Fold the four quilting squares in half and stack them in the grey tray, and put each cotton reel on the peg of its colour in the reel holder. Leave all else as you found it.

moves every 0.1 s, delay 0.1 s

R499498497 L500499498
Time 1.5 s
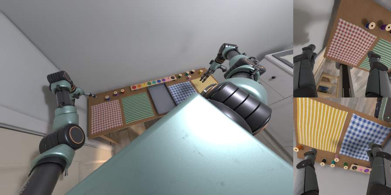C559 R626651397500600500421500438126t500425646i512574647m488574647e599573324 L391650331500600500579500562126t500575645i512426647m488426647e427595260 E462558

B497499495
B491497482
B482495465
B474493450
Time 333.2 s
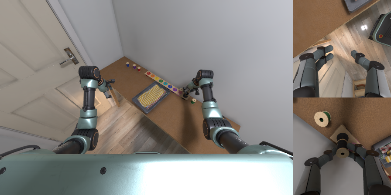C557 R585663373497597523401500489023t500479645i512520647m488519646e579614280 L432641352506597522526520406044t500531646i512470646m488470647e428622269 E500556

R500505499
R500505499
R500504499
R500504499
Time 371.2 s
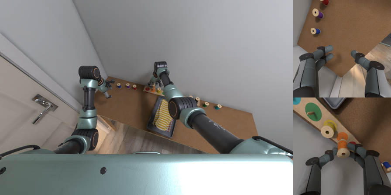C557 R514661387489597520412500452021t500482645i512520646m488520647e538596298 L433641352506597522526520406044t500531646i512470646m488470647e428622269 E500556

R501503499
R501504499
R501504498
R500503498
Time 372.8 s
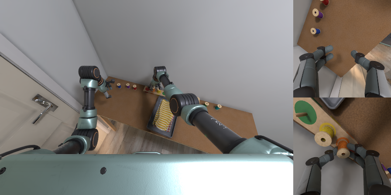C557 R514670388489597520412500452021t500482645i512520646m488520646e539593300 L433641352506597522526520406044t500531646i512470646m488470647e428622269 E500556

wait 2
Rt500505498i500495499m500496499
Rt500501500i500500501m500500501
Rt500499500i500502500m500502500
Rt500498500i500503500m500503500
Rt500496499i500504499m500504499
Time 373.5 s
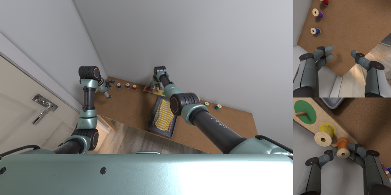C557 R514670388489597520412500452025t500480646i512521647m488522647e539592301 L433641352506597522526520406044t500531646i512470646m488470647e428622269 E500556

Rt500492500i500506500m500507500
Rt500493500m500505500
Ri500503500m500502500
Ri500501500
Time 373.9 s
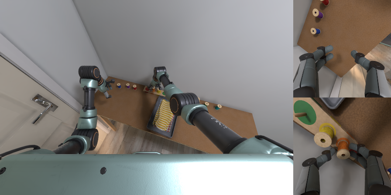C557 R514670387489597520412500452036t500473646i512526646m488527647e539592301 L433641352506597522526520406044t500531646i512470646m488470647e428622269 E500556

hold
R501495498
R501490498
R500485498
R500481498
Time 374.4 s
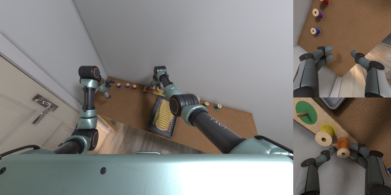C557 R514669387489597520412500452039t500472646i512527646m488527647e539594300 L433641352506597522526520406044t500531646i512470646m488470647e428622269 E500556

R501483497
R503486496
R509489491501501500500
R516490485
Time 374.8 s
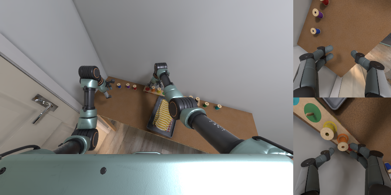C557 R514662387489597520412500452039t500472646i512527646m488527647e538597297 L433641352506597522526520406044t500531646i512470646m488470647e428622269 E500556

R524492479501502500500
R530493476501502501500
R533495475501502501500
R533497479501502500500
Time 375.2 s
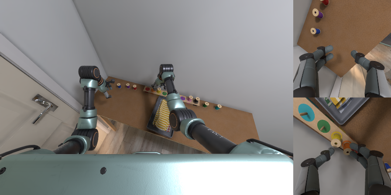C557 R524659379489597522411500454039t500472646i512527646m488527647e541609287 L433641352506597522526520406044t500531646i512470646m488470647e428622269 E500556

R533498481500502500500
R534498481500502500500
R536498481500502500500
R537498481500503500500
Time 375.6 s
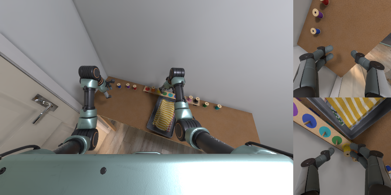C557 R538658371489597524410500457039t500472646i512527646m488527647e548617279 L433641352506597522526520406044t500531646i512470646m488470647e428622269 E500556

R539498481499503500500
R540499481499503500500
R540499481500503500500
R540498482500502500500
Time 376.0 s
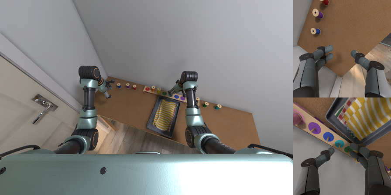C557 R555657363490597524408500461039t500472646i512527646m488527647e562622272 L433641352506597522526520406044t500531646i512470646m488470647e428622269 E500556

R542498483500502500500
R543499483500503500500
R542499484500503500500
R543499485500503500500
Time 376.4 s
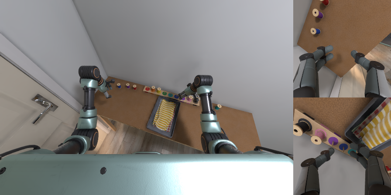C557 R573657356491597524407500464039t500472646i512527646m488527647e579623265 L432641352506597522526520406044t500531646i512470646m488470647e428622269 E500556

R543500486500503500500
R544500487500502500500
R542501488500502500500
R542501488500503500500
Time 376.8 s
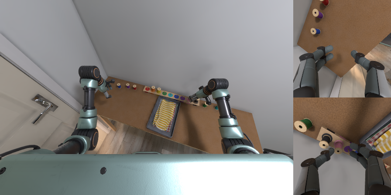C557 R592657350492597524405500468039t500472646i512527646m488527647e597617258 L432641352506597522526520406044t500531646i512470646m488470647e428622270 E500556

R540501489500503500500
R540502490500502500500
R537502491500502500500
R536502491500503499500
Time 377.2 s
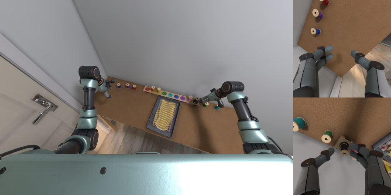C557 R610658346493597525404500471039t500472646i512527646m488527647e611609253 L432641352506597522526520406044t500531646i512470646m488470647e428622270 E500556

R534502492
R532503493500502500500
R529503495500502500500
R527504496500502500500
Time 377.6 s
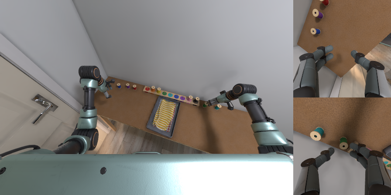C557 R625660343494597525403500475039t500472646i512527646m488527647e618603250 L432641352506597522526520406044t500531646i512470646m488470647e428622270 E500556

R524505498
R523507500501501499500
R520508501501502499500
R518507501
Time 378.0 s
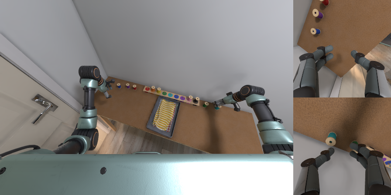C557 R637663343494597525403500477039t500472646i512527646m488527647e620600251 L432641352506597522526520406044t500531646i512470646m488470647e428622270 E500556

R514506501
R512504501500501500500
R508502501
R503500500
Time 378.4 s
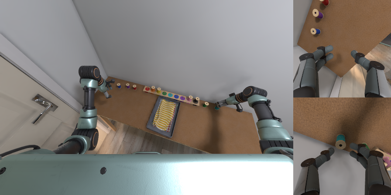C557 R644666344494597525402500479039t500472646i512527646m488527647e619600255 L432641352506597522526520406044t500531646i512470646m488470647e428622270 E500556

hold
hold
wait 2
R498498499
R497498499
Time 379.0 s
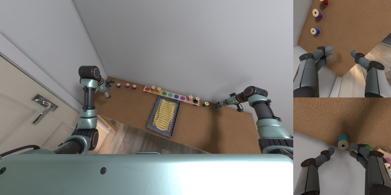C557 R645667344495597525402500479039t500472646i512527646m488527647e619600256 L432641352506597522526520406044t500531646i512470646m488470647e428622270 E500556

hold
hold
hold
R499503499
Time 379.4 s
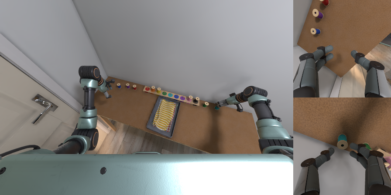C557 R644666344495597525402500479039t500472646i512527646m488527647e619600256 L432641352506597522526520406044t500531646i512470646m488470647e428622270 E500556

R499507498
R498510499
R499512499
R499512499
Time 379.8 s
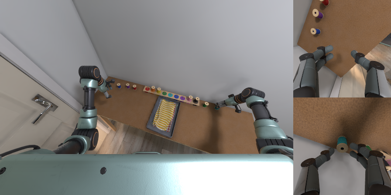C557 R644670344494597525402500479039t500472646i512527646m488527647e617601256 L432641352506597522526520406044t500531646i512470646m488470647e428622270 E500556

R499509499
R499504498
hold
hold
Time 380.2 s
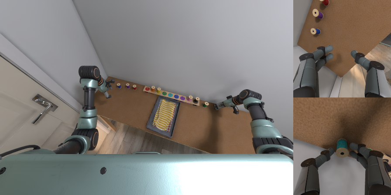C557 R644674344494597525402500479039t500472646i512527646m488527647e616603257 L432641352506597522526520406044t500531646i512470646m488470647e428622270 E500556

hold
Rt500505500i500496500m500495500
hold
Rt500505500i500496500m500495500
Rt500505500i500496500m500495500
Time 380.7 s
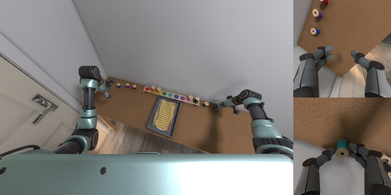C557 R644674344495597525402500479031t500476646i512524646m488523647e616603257 L432641352506597522526520406044t500531646i512470646m488470647e428622270 E500556

Rt500505500i500496500m500495500
Rt500505500i500496500m500495500
Rt500501500i500496500m500499500
Rt500503499i500499500m500498499
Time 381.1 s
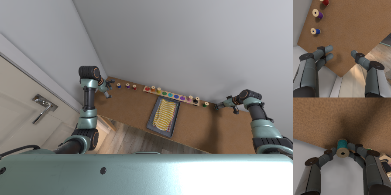C557 R644674344495597525402500479024t500479646i512521647m488520647e616603257 L432641352506597522526520406044t500531646i512470646m488470647e428622270 E500556

Rt500508497i500496499m500495498
Rt500512495i500493497m500492497
R499496499m500492497
R499490499i500492497m500491497
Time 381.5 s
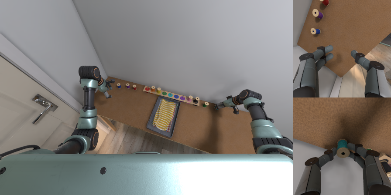C557 R644674344495597525402500479022t500481645i512520646m488519646e616603257 L432641352506597522526520406044t500531646i512470646m488470647e428622270 E500556

R499485499t500510497
R499482499
R499480500
R499479499
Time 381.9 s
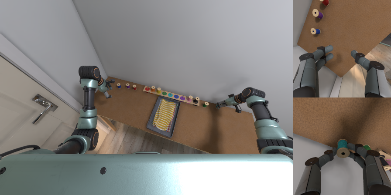C557 R644668344495597525402500479022t500481645i512520646m488519646e618601256 L432641352506597522526520406044t500531646i512470646m488470647e428622270 E500556

R494479498499499500500
R487480498
R478481498499498500500
R470482497498498499500
